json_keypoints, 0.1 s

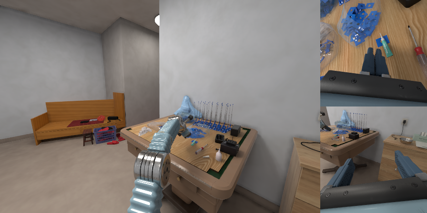R 316 -256 170, 90 44 -7, 44 -86 26, 94. L 713 474 79, 78 11 -61, -25 -85 -47, 6. Camera 37 66 420, 69 70 -18, 71 -70 0
{"right": {"points": [208.3, -308.0, 178.2, 290.9, -206.6, 154.7, 340.9, -304.4, 184.9]}, "left": {"points": [619.1, 461.0, 152.5, 709.6, 462.9, 72.5, 716.1, 485.2, 84.8]}}

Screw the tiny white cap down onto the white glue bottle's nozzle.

{"right": {"points": [208.2, -308.2, 178.0, 290.8, -206.8, 154.5, 340.8, -304.6, 184.8]}, "left": {"points": [608.9, 451.6, 162.7, 696.3, 454.3, 79.5, 706.0, 474.2, 94.7]}}
